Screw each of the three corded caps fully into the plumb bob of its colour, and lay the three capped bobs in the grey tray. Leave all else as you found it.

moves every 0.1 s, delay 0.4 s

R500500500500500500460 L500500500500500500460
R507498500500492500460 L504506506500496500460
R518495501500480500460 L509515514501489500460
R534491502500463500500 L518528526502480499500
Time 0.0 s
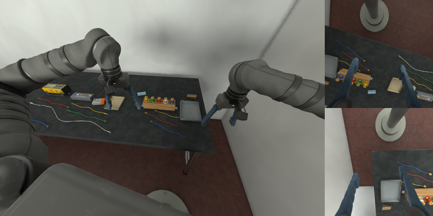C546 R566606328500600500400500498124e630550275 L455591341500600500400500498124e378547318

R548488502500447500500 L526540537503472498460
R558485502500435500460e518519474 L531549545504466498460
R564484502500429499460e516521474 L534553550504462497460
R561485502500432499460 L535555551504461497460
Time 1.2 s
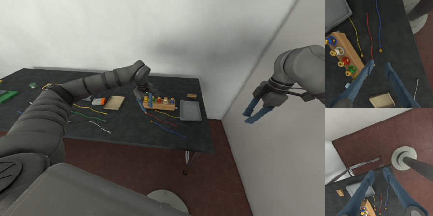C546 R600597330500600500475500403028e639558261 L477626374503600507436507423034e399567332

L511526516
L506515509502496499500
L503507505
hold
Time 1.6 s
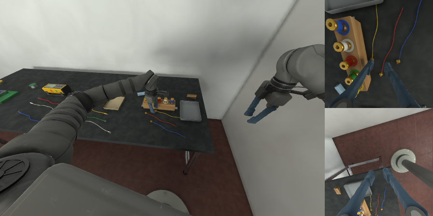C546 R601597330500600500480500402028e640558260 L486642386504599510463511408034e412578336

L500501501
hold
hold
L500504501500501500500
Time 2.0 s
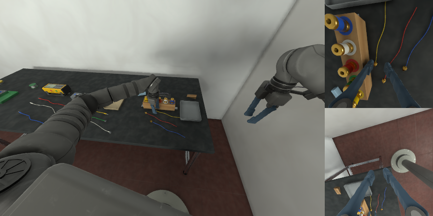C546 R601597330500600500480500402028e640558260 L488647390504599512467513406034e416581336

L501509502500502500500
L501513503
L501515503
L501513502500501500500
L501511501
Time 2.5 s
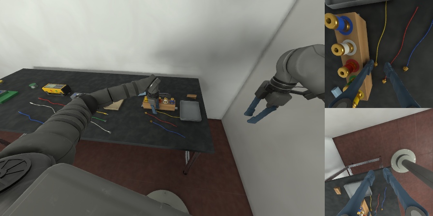C546 R601597330500600500480500402028e640558260 L489648390504599512467513406034e416581336

L500508500498500500500
L500505498496500501500
L499504497494500502500
L498503495492500503500
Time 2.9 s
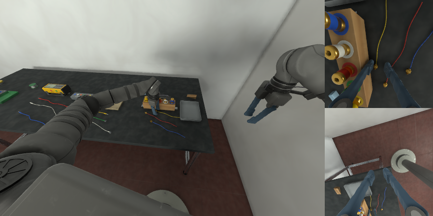C546 R601597330500600500480500402028e640558260 L489652391504599512466513407034e417583336

L498503494492500503500
L498503495493500503467
L499503496495500502500
hold
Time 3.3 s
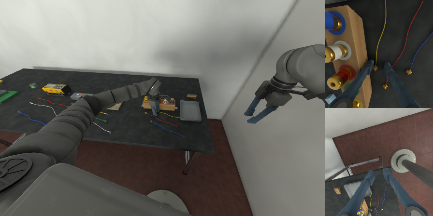C546 R601597330500600500480500402028e640558260 L489654390503600508465508407033e419583336

hold
L500501500
hold
hold
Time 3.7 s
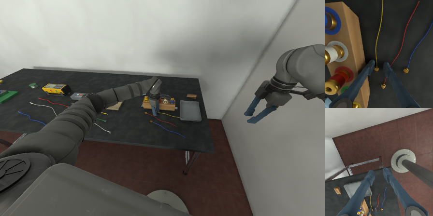C546 R601600328500600500481500402028e640561259 L488658387500600501466501406016e422585336

hold
R500500501500487500500e500500500 L501489499
R500500501500473500500 L505477497500499499500
R500500500500454500500e500500500 L519462495502497495500
R500500500500442500500e501498499 L535453492504494491500
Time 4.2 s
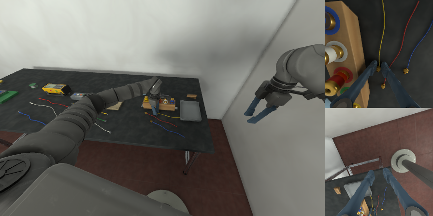C546 R601600328500600500481500402028e640561259 L488658387500600500466500406013e423585336

R500500500500441500500e501498499 L548449490506492487500
R500500500500447500500e501497499 L555447490506491485500
R500500500500460500500e500499499 L557447490506491484500
R500500500500473500500 L558447490506491483500
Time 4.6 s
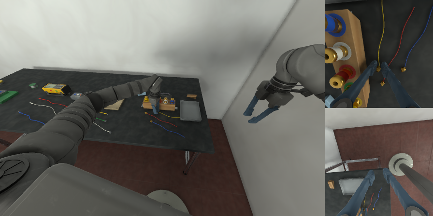C546 R601597330500600500503500400028e640558261 L490649388501600501466501406013e422580338

R500500500500485500500 L559447490506491483500
L558446490506490482500e519504503
L553443491506489479500e514509500
L545439493506487474500
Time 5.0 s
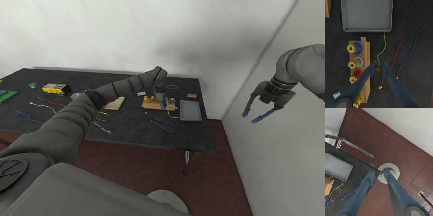C546 R601597330500600500559500419028e640557260 L506633385515598508476512404013e423578339

L532435496506485467500
L518433499507483461500
L500441503509484456500e465558465
L483453507512485453500e457573448
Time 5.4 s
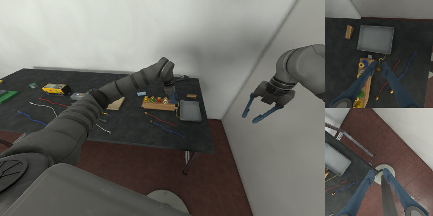C546 R601597330500600500569500427028e640558260 L524616382532593517490522403013e429578340

L466476511516487455500e443575432
L454495513519489458500e438570419
L449508511519490462500e445563412
L450512509517492465500e460554414
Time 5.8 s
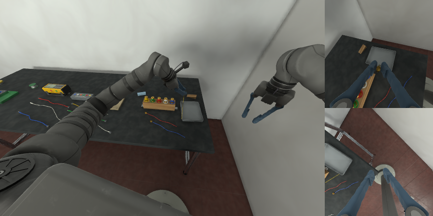C546 R601597330500600500569500427028e640558260 L532596381561573531516528405013e424588335

L452514509514493467500e473544422
L455514510511493469500e475525439
L461512511505494473500
L468510510498495476500e475495479
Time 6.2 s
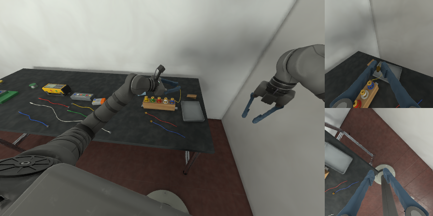C546 R601597330500600500569500427028e640558260 L521591384581532549541530414012e407610314

L474509510493497479500e485497486
L477508510491498481500e503511482
L479507509490499482500
L479506510482499479500
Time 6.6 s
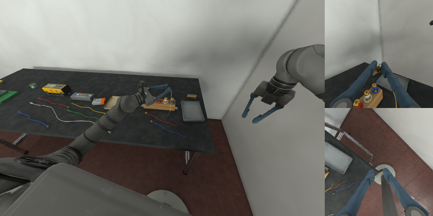C546 R601597330500600500569500427028e640558260 L508594387583498556555523420012e398620293

L478507512471500474500
L477509514467497477500
L477513515472492486500e442434531
L474518515478486496500e435413543
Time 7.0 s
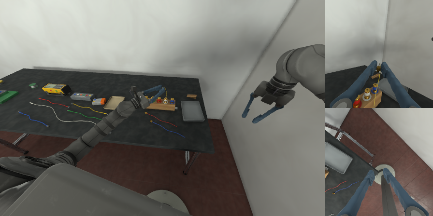C546 R601597330500600500569500427028e640558260 L500596390579485559560504420012e396622288

L468524516482481503500e446412542
L460533519488474513500
L453540522495466525500
R500500500 L451546523502461534500
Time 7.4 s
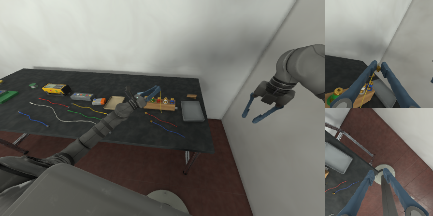C546 R601597330500600500569500427028e640558260 L494599394574485565558466426012e391617289

L452548524506458539500
L463542523508463532500
L476533523510470520500
L488523519509479510500
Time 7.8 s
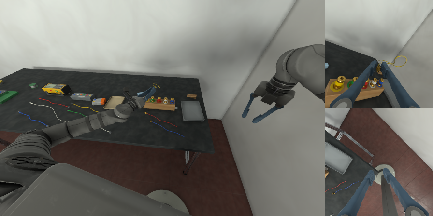C546 R601597330500600500569500427028e640558261 L484606399556500583577463448012e378595300

L496514514507487503500
L499507508505492501500
L500503504
hold
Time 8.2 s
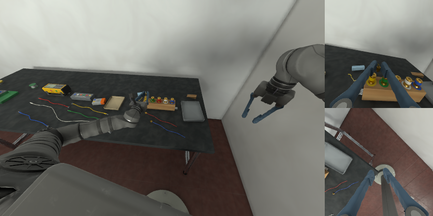C546 R601597330500600500569500427028e640558260 L470620407518506598598497482012e386602304

hold
hold
hold
hold
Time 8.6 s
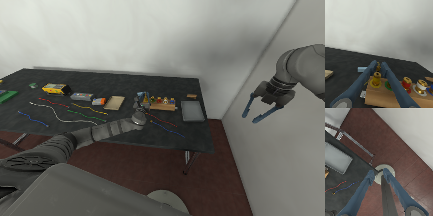C546 R601597330500600500569500427028e640558260 L469624411506500600600501494012e394609304

hold
L501503499
L501505499
L501507499
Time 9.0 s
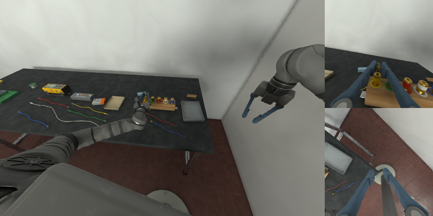C546 R601597330500600500569500427028e640558260 L469624411505500600600501495012e395610304

L500507499
L500506499
hold
L500503500
hold
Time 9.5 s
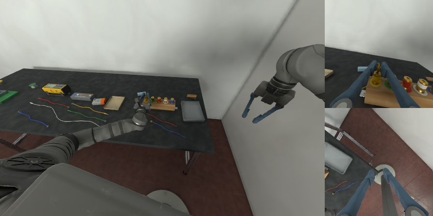C546 R601597330500600500569500427028e640558260 L469625410505500600600500495012e395610304

hold
hold
L500501500500501499517
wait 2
L500501500500500500500
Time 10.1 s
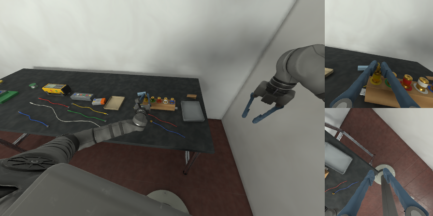C546 R601600329500600500569500428028e640561259 L469630409505500600600501495012e395614302

hold
hold
L500503500
L500510500
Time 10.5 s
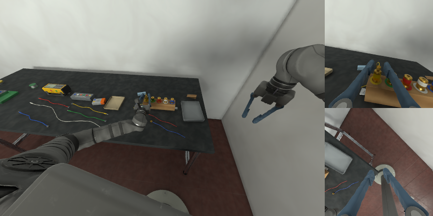C546 R601597330500600500569500427028e640558260 L470627410506500600600500494030e395611304

L500516500
L500521500
L500520501
L501516500
L501510500500500500471
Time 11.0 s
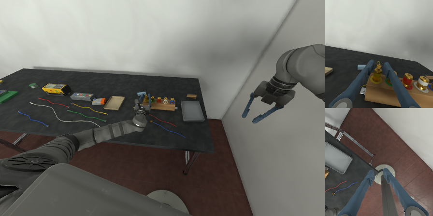C546 R601597330500600500569500427028e640558260 L469628410506500600600500494030e395611303

L500506500
hold
hold
hold
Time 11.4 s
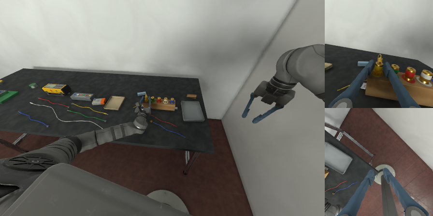C546 R601597330500600500569500427028e640558260 L470634410506500600600500494030e397613303

hold
hold
hold
hold
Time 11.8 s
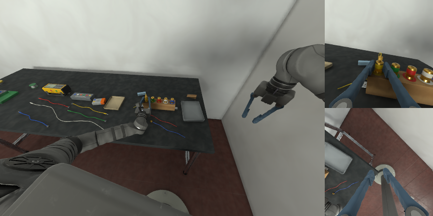C546 R601597330500600500569500427028e640558260 L469635411506500600600500494025e397614302

L501492500e497495504
L501483500
L501467500
R498500501500498500500 L501455500
R488500505500490500500 L501449500
R475499511500478500500e489498519 L500451498
R456499519500463500500e480500533 L499463491
R443499526500451500500e471498544 L500475480500500500500
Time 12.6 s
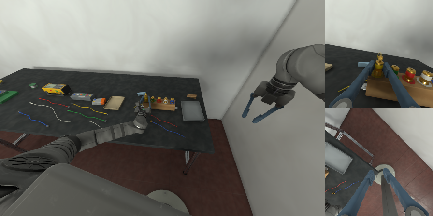C546 R601597330500600500569500427028e640558260 L469632410506500600600500494024e396612303

R433499530500443500500e463499550 L508485468498503501500
R429499532500439500500e457499552 L520491458497508501500
R428499532501438500500e453498550 L537495455495514501500
R428499531501438500500e449500548 L550499456494519501500
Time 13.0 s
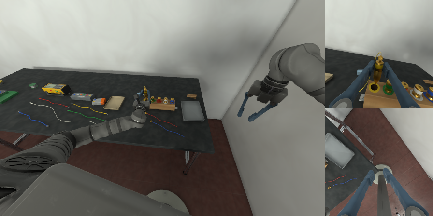C546 R595597333500600500581500442028e637558265 L470617410506500600600500494024e393608305

R428499531501438501500e446500545 L559500458494522501500
R428499532501437501500e442500543 L563501459496524501500
R428499532501437501500e437502540 L564501459498525500500
R428499532501438501500e434501536 L565501458500525499500
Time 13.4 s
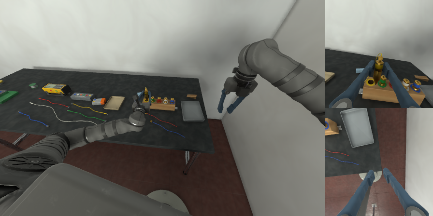C546 R573597343500600499600500502028e624557282 L474613398512504599599501488024e389606303

R430501531501439500500e431506532 L565500458502526498500
R434503529501442500500e430513526 L564501459503525497500
R445508524501450500500 L558500463504523497500
R458511518501461501500 L549500468505519497500
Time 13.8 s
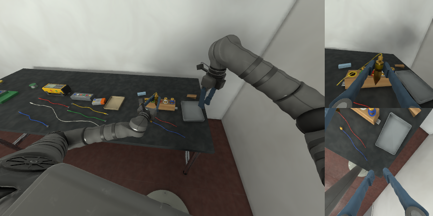C546 R551596353500600499576500565028e606556296 L493614385535509593594500465024e389605304

R473511512501473501500 L535500477504514497500
R484508507501484500500 L524500484503509498500
R492505504501491500500
hold
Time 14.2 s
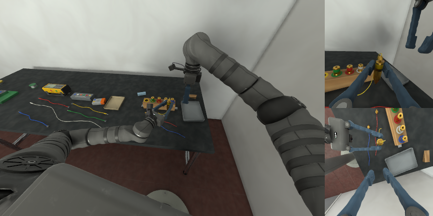C546 R530597362500600499522501598028e584559305 L513614373558505581581499442024e393607306

hold
hold
hold
hold
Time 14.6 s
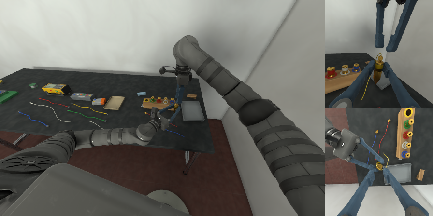C546 R522600365500600499498501600028e575563307 L522614366568501574574500432024e396608307

hold
hold
hold
hold
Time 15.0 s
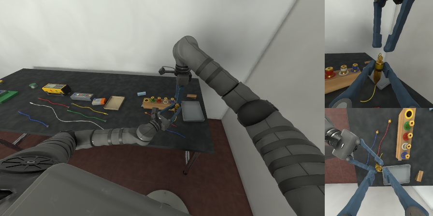C546 R522600365500600500496500600028e575564307 L523614366568501573573500432024e396608307

hold
hold
hold
hold
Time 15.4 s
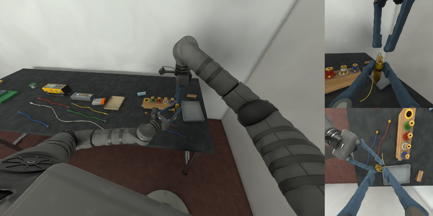C546 R522600365500600500496500600028e575564307 L523614366568501573573500432024e396609307

hold
hold
hold
hold
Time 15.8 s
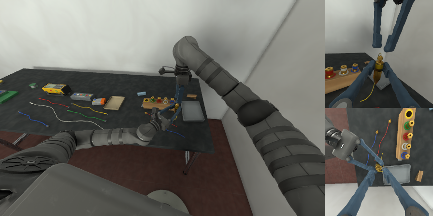C546 R522600365500600500496500600028e575564307 L523614366568501573573500432024e396609307

hold
hold
hold
hold
